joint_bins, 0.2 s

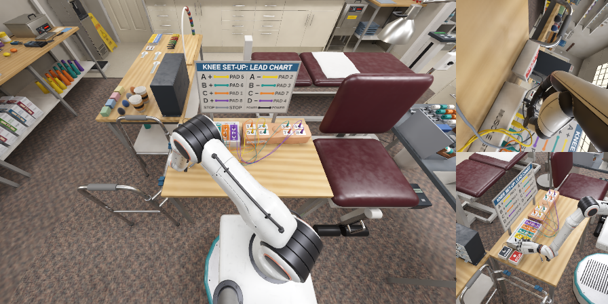R joints -46 59 94 77 -70 -86, 705 341 93, 73 -63 -28, 64 76 -3, 0, tips 27 54 155, 26 79 156, 9 64 89, -14 62 78, -31 60 71. Torso joints 562. Base. Head 0 54. Camera 14 159 858, 58 0 -81, 0 -100 0

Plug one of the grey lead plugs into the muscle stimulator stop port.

128 130 127 128 127 130 0 128 128 128 128 128 128 128 128 128 128 128 128 128 128 128 128 128 128 128 128 128
